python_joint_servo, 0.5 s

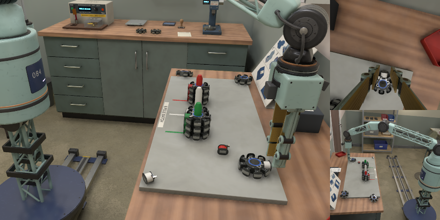R joints 22 74 42 0 64 -28, 1033 -400 920, 0 0 -100, 10 -99 0, 39. Torso joints 262. Base. Camera 806 -1071 1384, -10 88 -46, 99 12 1
arm.servo_j([0.380, 1.297, 0.726, 0.001, 1.118, -0.485])
arm.gripper.move(0.039)
torso.move(0.262)
base.move(0.000, 0.000, 0.000)

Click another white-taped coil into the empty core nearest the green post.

arm.servo_j([0.388, 1.264, 0.823, 0.001, 1.057, -0.493])
arm.gripper.move(0.000)
